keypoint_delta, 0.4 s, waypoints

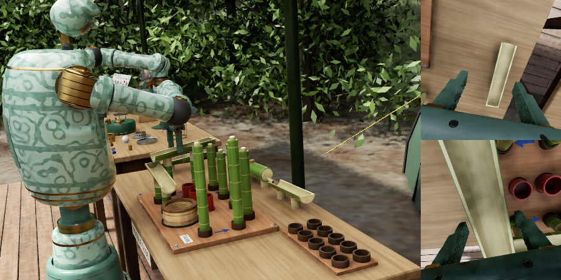R -169 465 1870, -1 100 1, 46 1 -89, 70. L -227 384 2155, 0 100 0, -37 0 93, 68. Base. Camera 660, -2 23 97, 100 8 0

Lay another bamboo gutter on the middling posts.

R520430460500500500500500500 L560560560495500513505500487 B500500500
